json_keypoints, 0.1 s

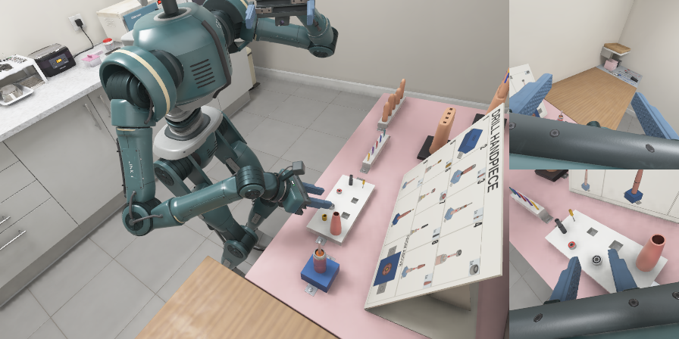R 483 -150 866, 62 53 -58, 65 -76 0, 39. L 372 -69 1273, 34 -94 -7, -94 -35 6, 110. Base. Camera 661 -654 1471, -44 60 -67, 87 46 -16
{"right": {"points": [408.3, -213.3, 935.7, 463.7, -127.8, 865.8, 501.6, -172.4, 865.9]}, "left": {"points": [330.5, 43.2, 1281.4, 310.8, -91.8, 1277.3, 432.5, -46.6, 1268.9]}, "base": [0.0, 0.0, 0.000]}

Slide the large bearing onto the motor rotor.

{"right": {"points": [412.4, -210.2, 929.7, 468.7, -125.9, 859.8, 504.7, -168.2, 859.9]}, "base": [-0.1, 0.1, 0.000]}
